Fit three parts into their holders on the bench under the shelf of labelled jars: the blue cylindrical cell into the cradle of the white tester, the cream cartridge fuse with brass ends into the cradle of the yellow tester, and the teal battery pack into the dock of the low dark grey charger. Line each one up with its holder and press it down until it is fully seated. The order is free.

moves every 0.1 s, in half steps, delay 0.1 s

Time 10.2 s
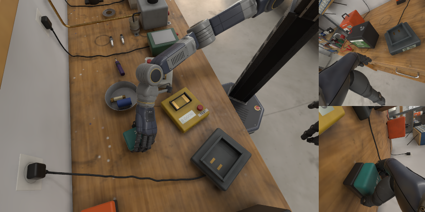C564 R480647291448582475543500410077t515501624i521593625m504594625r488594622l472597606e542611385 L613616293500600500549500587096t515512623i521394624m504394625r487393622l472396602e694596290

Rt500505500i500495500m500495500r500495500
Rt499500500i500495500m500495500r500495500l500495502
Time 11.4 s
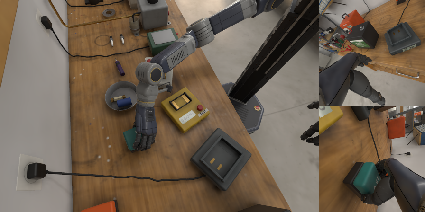C564 R480645291448582475543500410066t517507625i521588625m504588625r487588622l473584609e541610386 L613616293500600500549500587096t515512623i521394624m504394625r487393622l472396602e694595290

R571422486500492500500
R589432479500488502500
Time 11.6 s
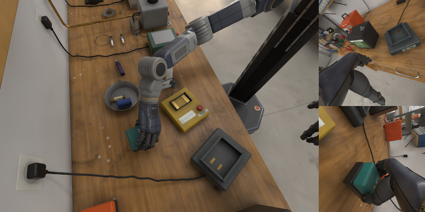C564 R485637290449582474545500411066t517507625i521588625m504588625r487588622l473584609e540609388 L613616293500600500549500587096t515512623i521394624m504394625r487393622l472396602e694596290

R601452475500486500500
R609468474500486500500t499537493i500478498e502504496
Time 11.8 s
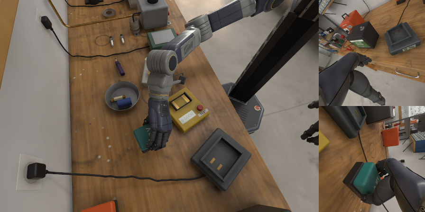C564 R494630288449582472549500413066t517507625i521588625m504588625r487588622l473584609e539608389 L613616293500600500549500587096t515512623i521394624m504394625r487393622l472396602e694595290

R613480474500486500500e504506494
R617490474500486500500e508510486 L504498502
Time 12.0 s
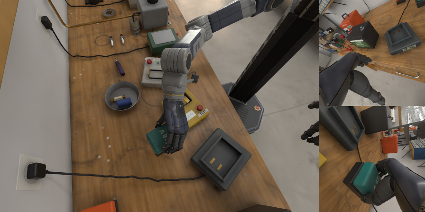C564 R506627284451582469554500416066t517507625i521588625m504588625r487588622l473584609e539609389 L613616293500600500549500587096t515512623i521394624m504394625r487393622l472396602e694596290

R617496474500484500500e513514484
R617500472500484500500t498537492r501495500e515512476
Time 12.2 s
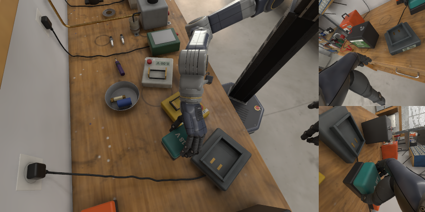C564 R519626281453582467558501419066t517507625i521588625m504588625r487588622l473584609e540610388 L613616293500600500549500587096t515512623i521394624m504394625r487393622l472396602e694596290

R613502474500484500500e517512475
R603504475498486498500e515506474
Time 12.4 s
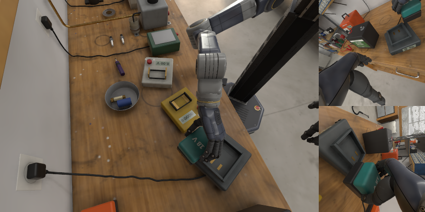C564 R532626278455581464563501422066t517507625i521588625m504588625r488588622l473584609e542612386 L613616293500600500549500587096t515512623i521394624m504394625r487393622l472396602e694596290

R587508481500488498500
R565508486500492500500
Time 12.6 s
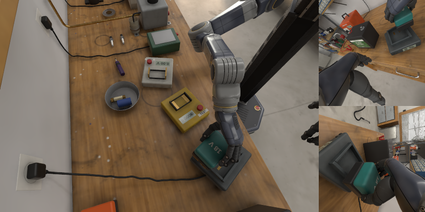C564 R543627275457582461567500426066t517507624i521588625m504588625r488588622l473584609e543613383 L614616293500600500549500587096t515512623i521394624m504394625r487393622l472396602e694596290

R542506493500494500500
R522500499 L502498502
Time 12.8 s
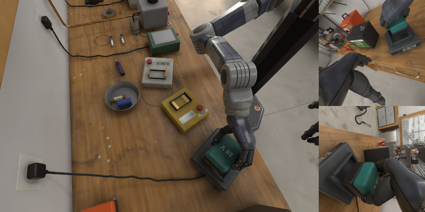C564 R551629273458582460570500428066t517507624i521588625m504588625r488588622l473584609e545614381 L614616293500600500549500587096t515512623i521394624m504394625r487393622l472396602e694596290

R510498500
R504496502t497537493
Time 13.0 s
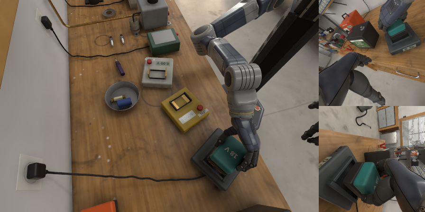C564 R553630272459582460571500429066t517507624i521588625m504588625r488588622l473584609e545614380 L614616293500600500549500587096t515512623i521394624m504394625r487393622l472396602e694596290

hold
hold
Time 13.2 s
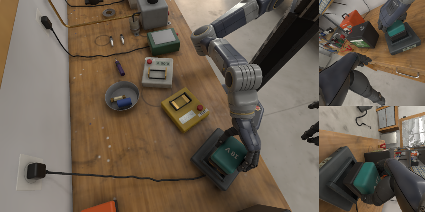C564 R554630272459582460571500429066t516507624i521588625m504588625r488588622l473584609e545614380 L614616293500600500549500587096t515512623i521394624m504394625r487393622l472396602e694596290

hold
hold
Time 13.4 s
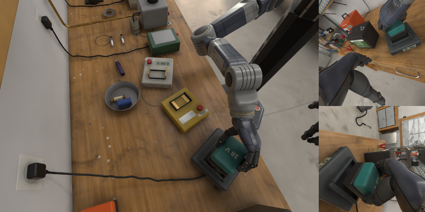C564 R554630272459582460571500429066t515507624i521588625m504588625r488588622l473584609e545614380 L614616293500600500549500587096t515512623i521394624m504394625r487393622l472396602e694596290

R500494504
hold
hold
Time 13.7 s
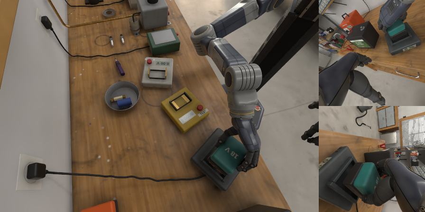C564 R553630272459582460571500429066t515507624i521588625m504588625r488588622l473584609e545614380 L614616293500600500549500587096t515512623i521394624m504394625r487393622l472396602e694596290

hold
R502496502
R502500502
R502506502
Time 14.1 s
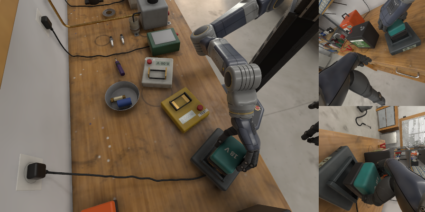C564 R553630272459582460571500429066t515507624i521588625m504588625r488588622l473584609e545614380 L614616293500600500549500587096t515512623i521394624m504394625r487393622l472396602e694596290

R502514504
R502518504t500537493
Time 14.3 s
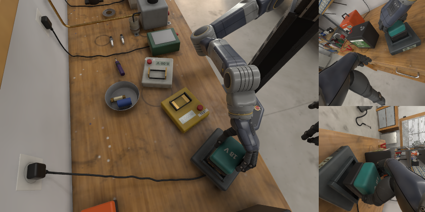C564 R553631272459582460571500429066t515507624i521588625m504588625r488588622l473584609e545615380 L614616293500600500549500587096t515512623i521394624m504394625r487393622l472396602e694596290

R504522504498500498500
R504520502
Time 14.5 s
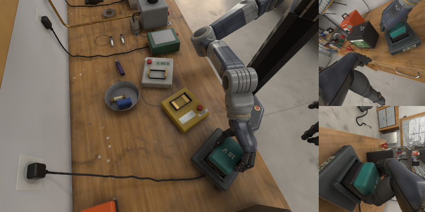C564 R553634272459582459571500429066t515507624i521588625m504588625r488588622l473584609e546616381 L614616293500600500549500587096t515512623i521394624m504394625r487393622l472396602e694596290

R502516502500500500500
R502510502
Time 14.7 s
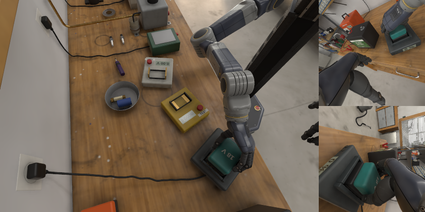C564 R553637272460582459571499429066t515507624i521588625m504588625r488588622l473584609e546618382 L614616293500600500549500587096t515512623i521394624m504394625r487393622l472396602e694596290

R504506504
R502506502
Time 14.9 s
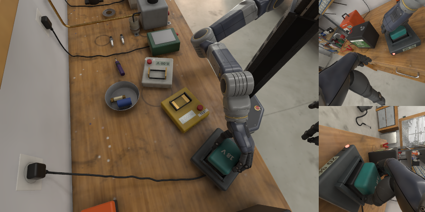C564 R553637272460582459571499429066t514507624i521588625m504588625r488589622l473584609e546619382 L614616293500600500549500587096t515512623i521394624m504394625r487393622l472396602e694596290

hold
hold
